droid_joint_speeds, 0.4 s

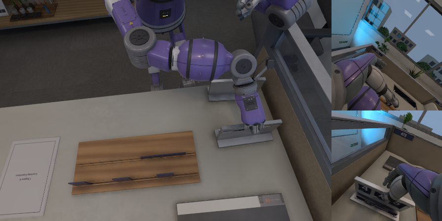R joints 117 -6 -89 64 50 -69 86, 622 178 129, 2 23 -97, 100 -8 0, 20, tips 15 30 125, 24 65 126, 7 65 126, -10 41 66. L joints 114 29 -25 131 55 -105 124, 473 45 506, 41 -85 -34, -89 -45 7, 96, tips 15 12 123, 21 -106 124, 4 -106 125, -13 -107 122. Torso joints 340. Base. Camera 831 -124 729, -47 4 -88, 20 98 -7

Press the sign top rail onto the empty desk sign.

[0.05, -0.16, -0.05, -0.14, 0.03, -0.19, -0.11, 0.79, 0.000, 0.000, 0.000, 0.000, 0.000, 0.000, 0.000, 0.000, 0.000, 0.000, 0.000, 0.000, 0.00, 0.00, 0.00, 0.00, 0.00, 0.00, 0.00, 0.00, 0.000, 0.000, 0.000, 0.000, 0.000, 0.000, 0.000, 0.000, 0.000, 0.000, 0.000, 0.000, 0.000, 0.000, 0.000, 0.000]
